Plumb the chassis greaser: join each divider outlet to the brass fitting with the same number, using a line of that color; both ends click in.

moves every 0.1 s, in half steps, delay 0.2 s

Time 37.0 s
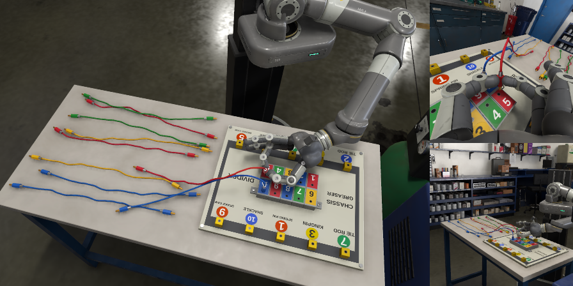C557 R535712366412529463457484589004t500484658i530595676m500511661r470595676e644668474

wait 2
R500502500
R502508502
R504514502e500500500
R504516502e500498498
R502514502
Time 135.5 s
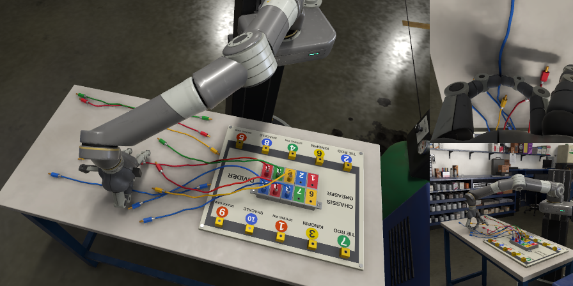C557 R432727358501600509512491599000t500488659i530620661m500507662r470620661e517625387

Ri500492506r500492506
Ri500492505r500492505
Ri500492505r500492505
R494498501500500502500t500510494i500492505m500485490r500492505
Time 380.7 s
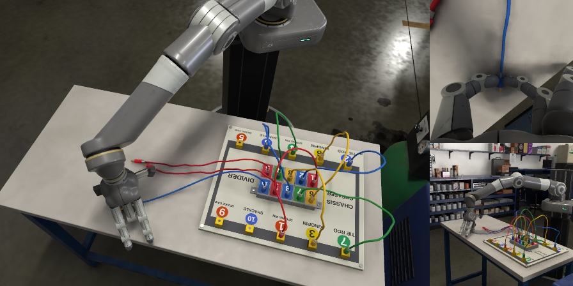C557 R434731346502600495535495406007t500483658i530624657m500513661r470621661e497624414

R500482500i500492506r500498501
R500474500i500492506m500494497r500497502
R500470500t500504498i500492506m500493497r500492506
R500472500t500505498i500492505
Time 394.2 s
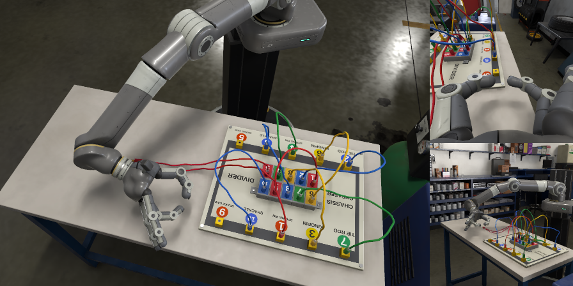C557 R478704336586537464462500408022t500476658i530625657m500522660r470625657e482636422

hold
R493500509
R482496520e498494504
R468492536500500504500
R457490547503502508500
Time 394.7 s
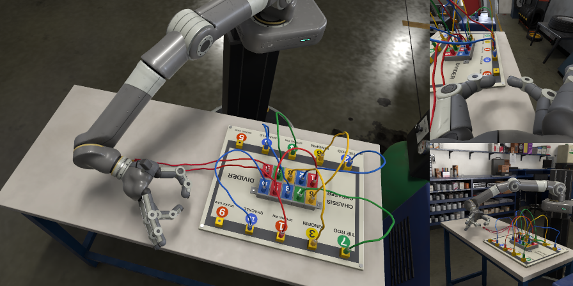C557 R475704339585538464462500408022t500476658i530625657m500522660r470625657e482635423

R449488556508506517500
R448486558511506527500
R455484553516508541500
R461488548524512552500
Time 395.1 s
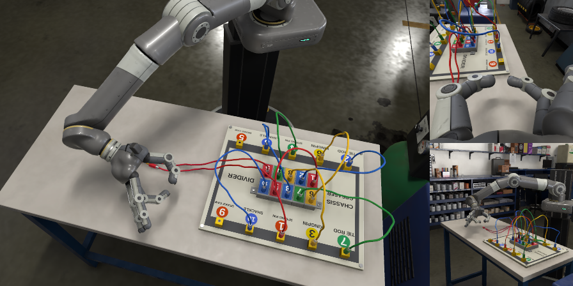C557 R465702349579550463458499409022t500476658i530625657m500522660r470625657e481622426

R469492546528514557500
R472498543530514559500
R474508541532514561500
R478516540534516559500e621452467
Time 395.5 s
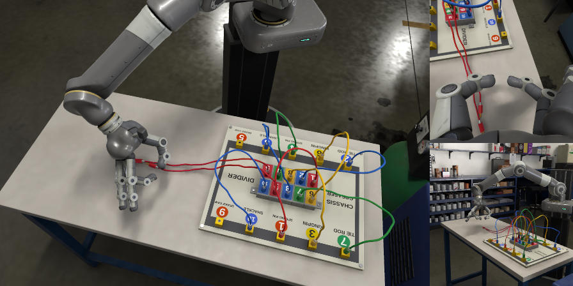C557 R456701360548582469449497414022t500476658i530625657m500522660r470625657e499597424

R480526542534516553500
R480536542531514547500
R480544540524512536500
R482552536517508526500
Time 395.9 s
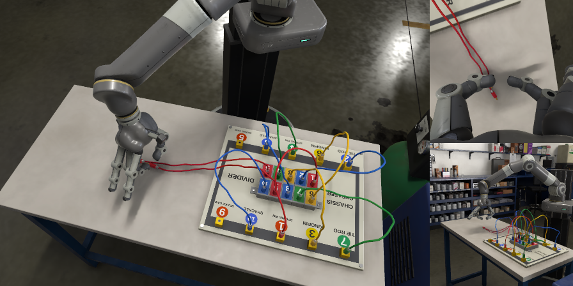C557 R450707370509599487440495420022t500476658i530625657m500522660r470625657e521591418

R485554532512504515500
R490550521505502508500
R493538513
R497522506
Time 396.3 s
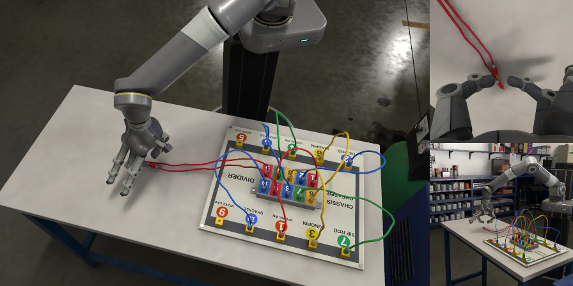C557 R447718377497600495437495423022t500476658i530625657m500522660r470625657e525596413

R500512502500500500500
hold
R500502500
hold
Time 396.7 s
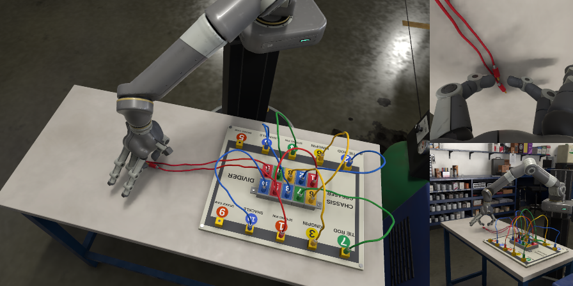C557 R446721378497600496437494422022t500476658i530625657m500522660r470625657e524597413

hold
R502504502502488498500
R505512506506476497500
R505522508506466497500e487512495
R507530507506462495500
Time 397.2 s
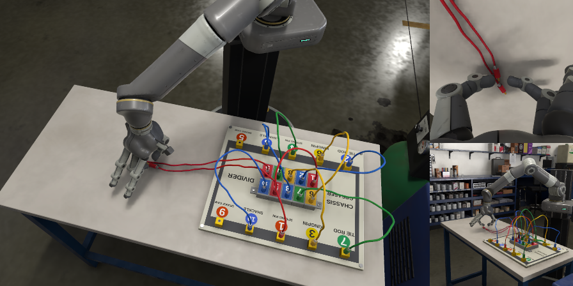C557 R447723379498600497444497417022t500476658i530625657m500522660r470625657e523598413

R505532506506476497500
R500530504502490500500
R502522500
R500512500500500500500
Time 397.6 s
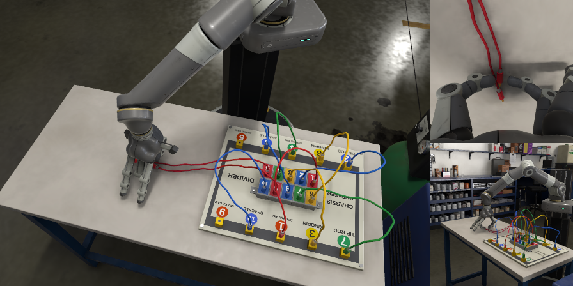C557 R448730380500600500462500408022t500476658i530625657m500522660r470625657e520601412

hold
R500502500t500504500m500496500
Rm500495500
Rt500504500m500495500
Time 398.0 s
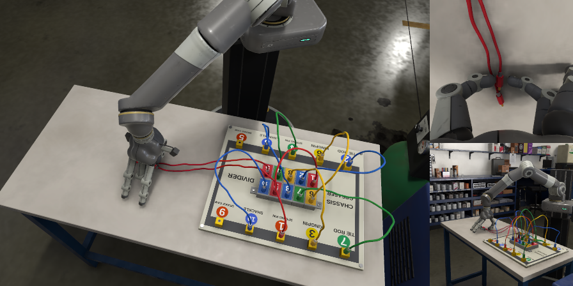C557 R448731380500600501462501408021t500477658i530625657m500521660r470625657e520602411

Rt500503500m500495500
Rt500503501m500495500
Rm500495500
Rt500503501m500495500
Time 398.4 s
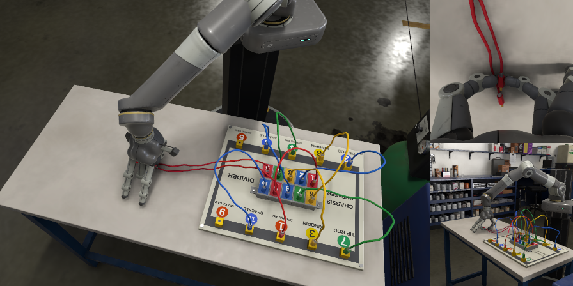C557 R448731380500600501461501408011t500480658i530625657m500515660r470625657e520602411

Rt500504500m500495500
Rt500501500m500500499
Rt500502498i500499502m500495497r500498501
Rt500504498i500495505m500492496r500493506
R500496500t500505498i500493506m500491496r500493506
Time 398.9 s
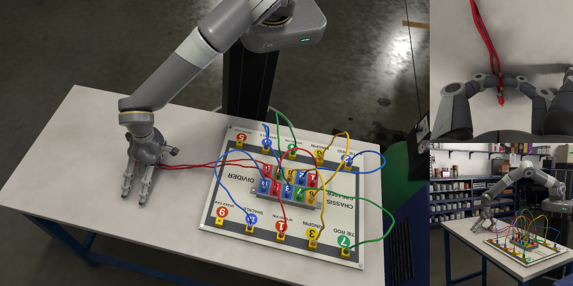C557 R448731380500600501461501408007t500482658i530625657m500512660r470624657e520602411

R500488500t500505498i500491507r500492506
R500480500t500506497i500492506m500491495r500492506
R500472500i500492506m500490495r500492506
R500470500i500492505m500490494r500492505
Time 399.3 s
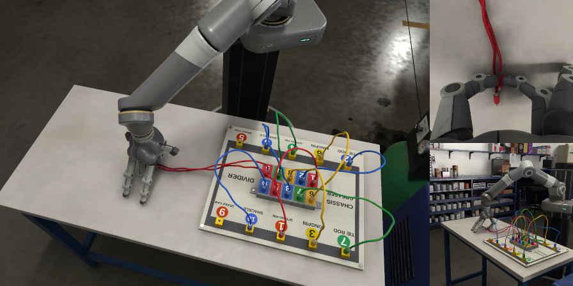C557 R448729380500600500461501408005t500482658i530617664m500511660r470616664e520601412

R500476500i500492505r500492505
R500488498i500492505r500492505
R500496498i500492505r500492505
Ri500492504r500492504
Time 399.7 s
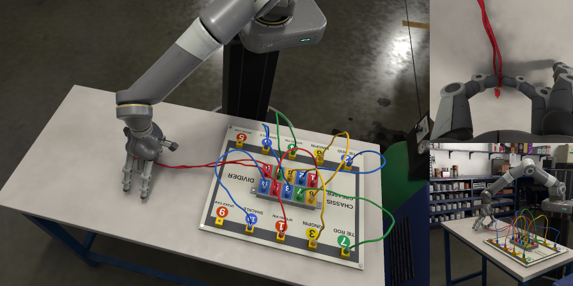C557 R448724380500600500461500408005t500482658i530606670m500511660r470606671e521598413

hold
Ri500496502r500495502
Ri500496502r500496502
R500496500t500509495i500499500m500486492r500499500
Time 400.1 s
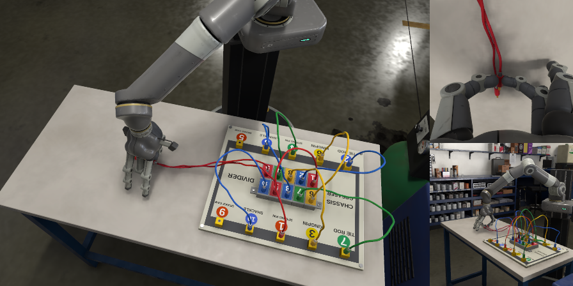C557 R447724380500600500461500408005t500482658i530598675m500510660r470597675e521598413

R502488500t500511494i500502499m500483490r500503499
R504476498500500498500i500505497m500482489r500506497
R505458493497500494500t500512493i500505498
R505442491495500486500m500481488r500503498
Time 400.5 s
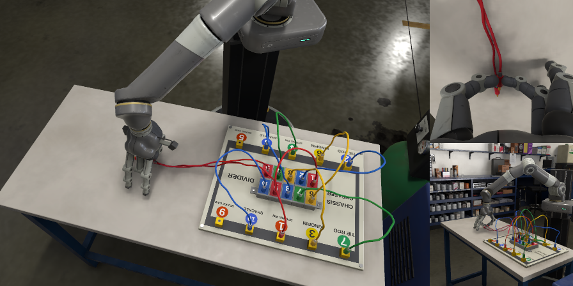C557 R448721379501600500461501408004t500483658i530599674m500510661r470599674e522596414

R508426485489500475500t500513492m500480487
R514418480484500461500e446476538
R517412472481500450500i500499500m500479486
R523412465478500442500t500514492r500499501
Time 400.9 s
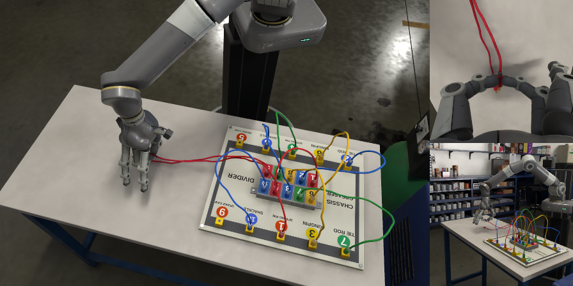C557 R451703375523597491462500408004t500483658i530602673m500510661r470602673e515590421

R526414459473500436500t500514491i500498501m500478485r500498501
R529420453471500433500
R528438443473502432500t500515491i500498501m500476484r500497501
R525464433473502434500
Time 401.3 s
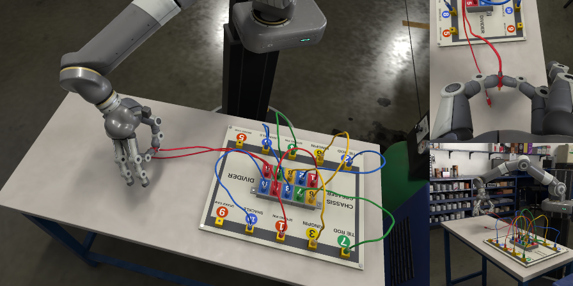C557 R457686367558578476462500407004t500483658i530600674m500510661r470600673e496594429

R522494425476500442500t500516490i500497501m500475482r500498502
R522514421479500450500
R531534426484502461500i500497501m500474481r500497502e461624494
R544550437487504473500
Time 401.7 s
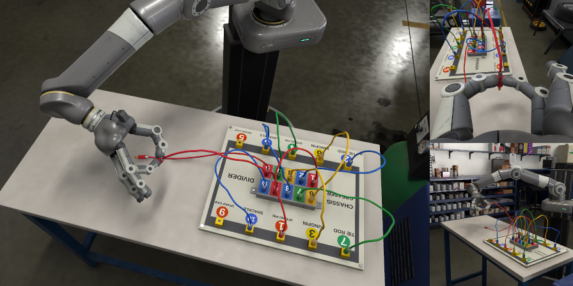C557 R463682350584542467463501407004t500483658i530597675m500510661r470598675e479618429

R556560454492504485500
R565570467
R568576479
R565578485
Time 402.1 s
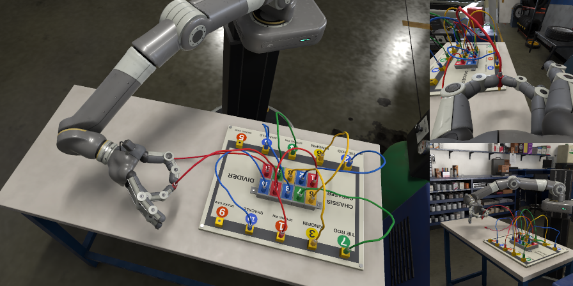C557 R475694340588529464462500408004t500483658i530595676m500510661r470595676e479632425

R561570486
R560558482
R562540477
R562526475
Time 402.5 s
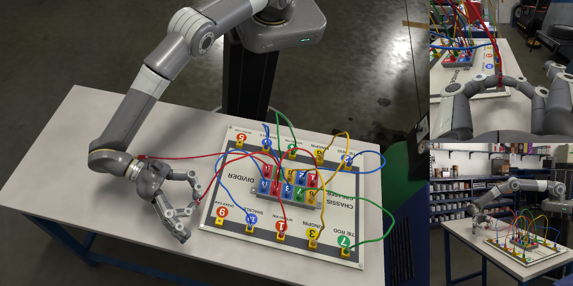C557 R490711335588529463461500408004t500483658i530595676m500510661r470595676e484634421

R554512478
R544504481e530486481
R531500487e522492484
R519500492
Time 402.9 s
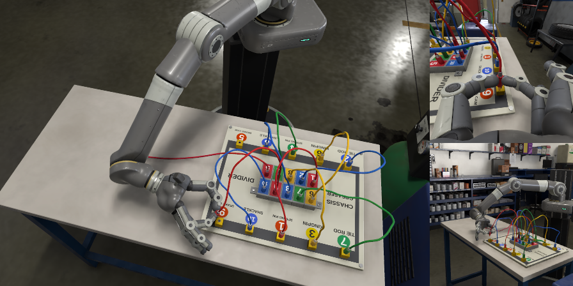C557 R502713330588529463461500408004t500483658i530595676m500510661r470595676e490633416

R508498497
hold
hold
R500500500
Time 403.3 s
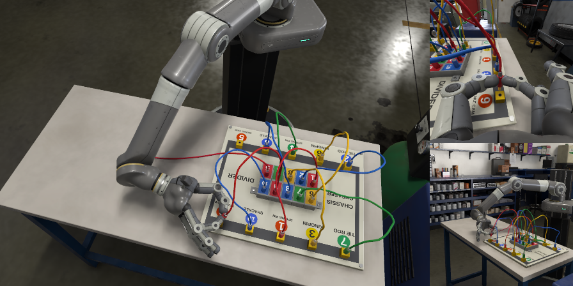C557 R503713330588530463461500408004t500483658i530595676m500510661r470595676e492632415

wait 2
R498508500
R496518498
R496520498
R496516500
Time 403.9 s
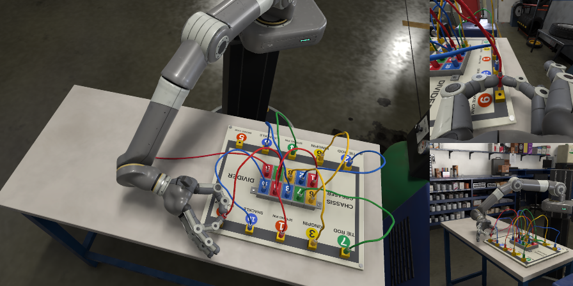C557 R503715330588530463461500408004t500483658i530595676m500510661r470595676e492634415

R496510502
R496508502
R496506502
R494506503
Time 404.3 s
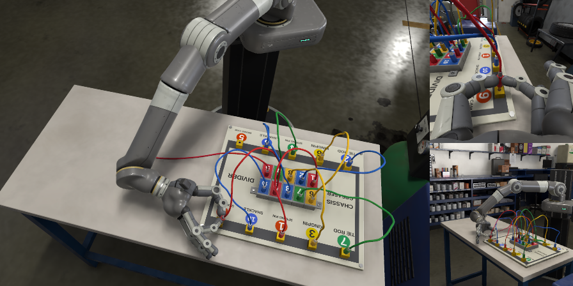C557 R502718330588529463461500408004t500483658i530595676m500510661r470595676e491637416

R492506505
R490506505
R488508505
R488510505
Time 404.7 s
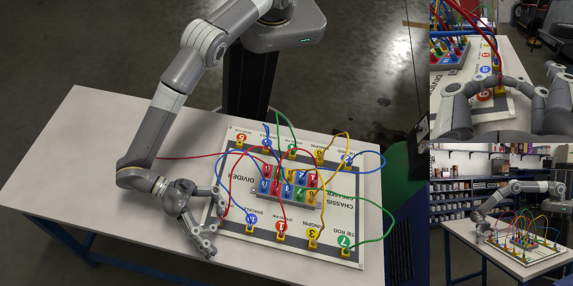C557 R502718330588529463461500408004t500483658i530595676m500510661r470595676e490638416

hold
R492508505
R494506505
hold
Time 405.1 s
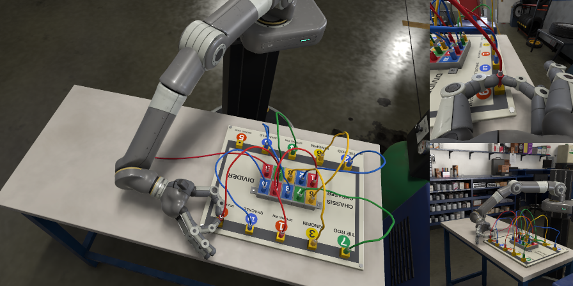C557 R501719330588529463461500408004t500483659i530595676m500510661r470595676e490639416

hold
hold
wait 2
R496502502t500514491i500499501m500477484r500499500
R498500502t500506497m500490494
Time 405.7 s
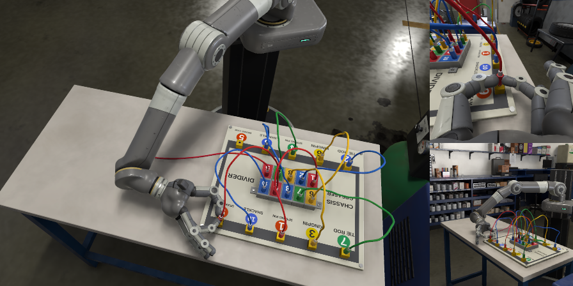C557 R501720330588529463461500408004t500483659i530595676m500510661r470595676e490639416

Rt500499500i500500499m500501500r500501500
Rt500498500i500500499m500502500r500501500
Rt500496500m500503500
R502498500t500495500i500501500m500504500
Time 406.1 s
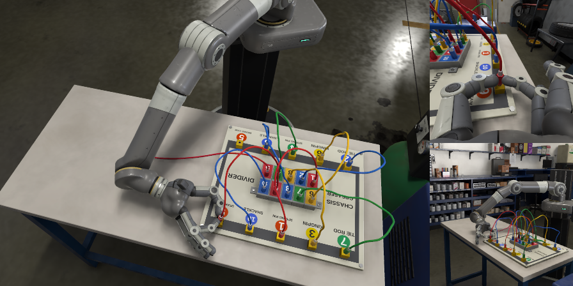C557 R500720331588529463461500408007t500482659i530595675m500512662r470596676e490639416

R502494500i500513494m500506499r500512494
R504488500t500499499i500517491r500517490
R504482500t500502499i500521487m500503499r500521487
R502480500t500507499i500520486m500494499r500520485
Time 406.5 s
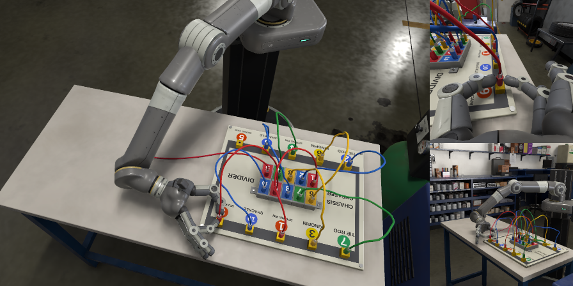C557 R501718331588529463461500408016t500478659i530605671m500517661r470605672e490637416

R502484502m500494500
R502490502
R502494500t500504500m500495500
Rt500499500m500499499
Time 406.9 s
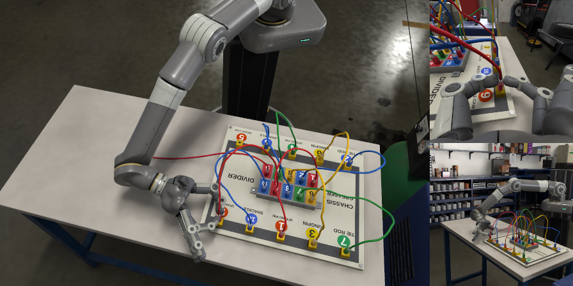C557 R501715331588530463461500408005t500484658i530625657m500513661r470621660e490634416

R500500500t500504497i500498502m500490494r500501499
R500502500t500511493i500494505m500480487r500498502
R500508500t500516490i500492507m500475483r500494505
R498512500i500492507r500492506
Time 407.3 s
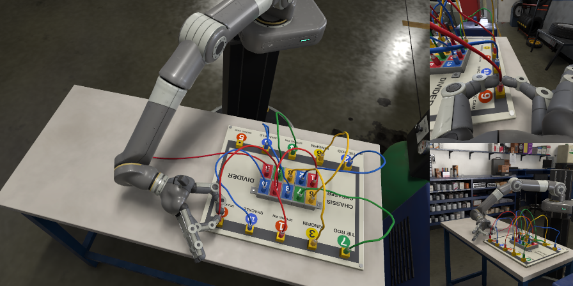C557 R501715331588529463461500408001t500485657i530621660m500509659r470620661e490634416

R498518500i500492506r500491507
R500522500i500492506r500493505
R500528502i500493505r500493504
R498530502i500493505r500496502
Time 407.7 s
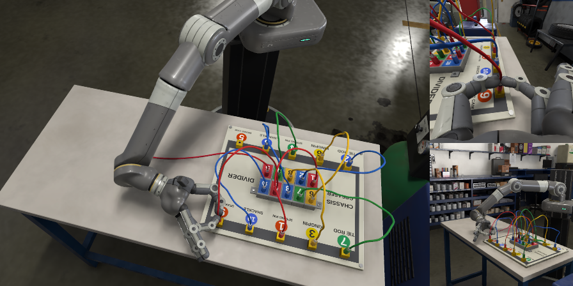C557 R501716330588529463461500408000t500486657i530612667m500509659r470611668e490636416

R496524500i500495503r500495503
R498524500r500493504
R500524502
R500524504i500497501m500477485
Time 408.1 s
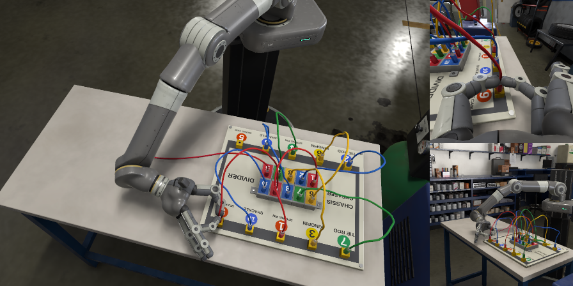C557 R501717330588529463461500408000t500485657i530606671m500509659r470605672e490637416

R501524506i500496502r500497502
Ri500495502r500497501
Ri500495503
hold
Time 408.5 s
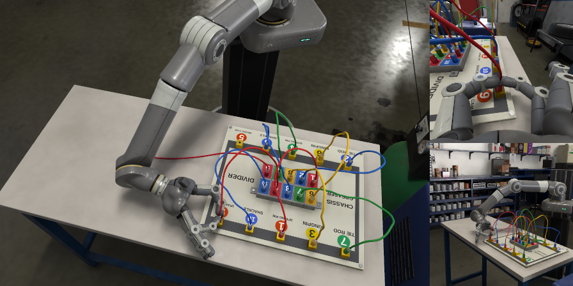C557 R502717330588529462461500408000t500486656i530602673m500509659r470599675e490636416

Ri500496502r500499500
R500522504t500509495i500504497m500485490r500506497
R498520504t500499499i500518489m500500497r500517490
R496514504t500491502i500521487m500511501
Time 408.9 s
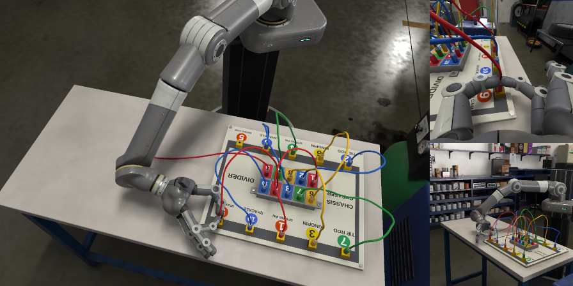C557 R502717330588529463461500408000t500485656i530600674m500509659r470600674e490636416

R493510507t500490503i500517488m500513502r500516489
R479502512t500489503i500509493m500513502r500514489
R465488514t500494501i500505496m500506501r500511491
R448480518t500498499m500501500
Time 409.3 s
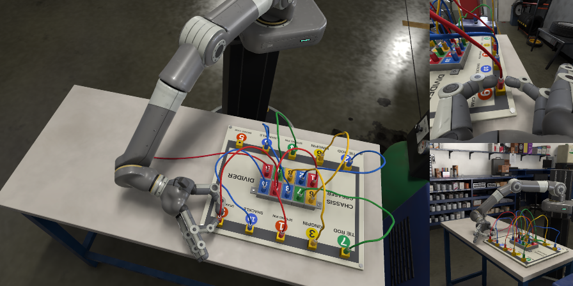C557 R500718332588530463461500408020t500477658i530618663m500521660r470618662e489636417

R434482525500498502500t500501499i500505495
R425478530500500504500t500501500
R419472535503500506500
R414468545503500508500
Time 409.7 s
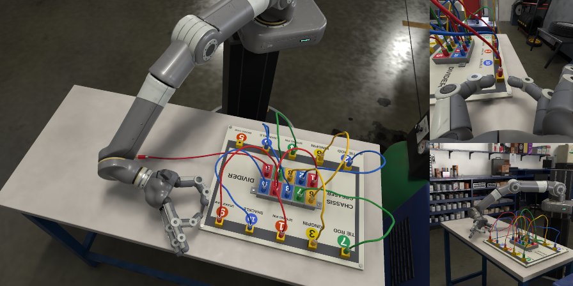C557 R486713337588531463461500408023t500476657i530623658m500522660r470624657e483638421

R413468555503500508500
R418470563505498512500
R424474566508496517500e484470522
R434476563511492529500
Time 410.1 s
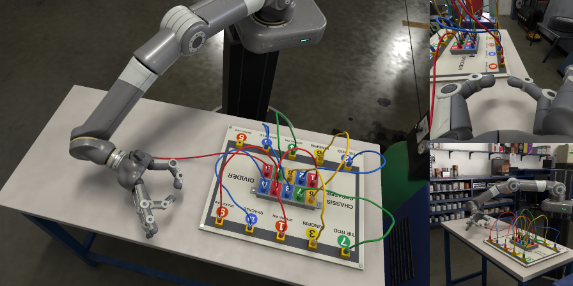C557 R466706349585539464461500408022t500476658i530624657m500522660r470624657e476634429

R444480560515490543500
R453482555516488557500
R461488552519486566500
R467496550519486570500
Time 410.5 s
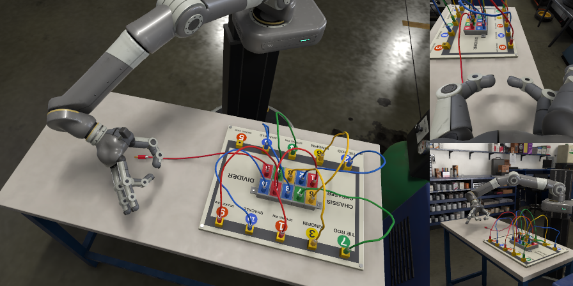C557 R453703362571566474467498406022t500476658i530624657m500522660r470624657e480617430

R471506551518488573500
R474518555515488569500
R478526557513490563500
R480538554510492553500
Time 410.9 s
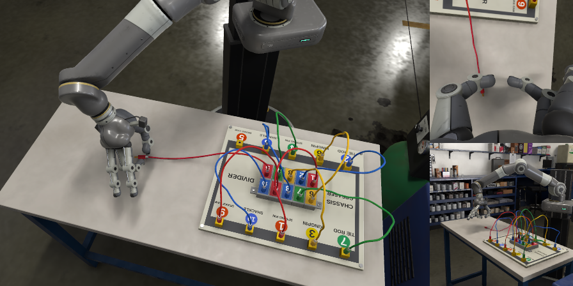C557 R445705375530595488478495403022t500476658i530624657m500522660r470624657e500594426

R481548550506492542500e559478484
R482554542505494526500
R487554531503496512500
R492544519
